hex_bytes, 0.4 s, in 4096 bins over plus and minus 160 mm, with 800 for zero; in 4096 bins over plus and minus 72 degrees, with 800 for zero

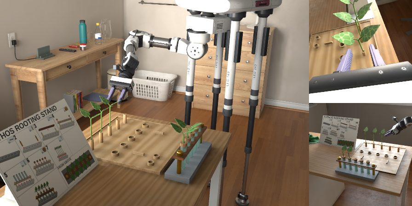R -179 605 1634, -32 61 -73, -92 -3 38, 44. Base. Camera 775, 1 35 94, 100 -2 0

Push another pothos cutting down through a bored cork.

8217F8A207F98117F5D11800800800
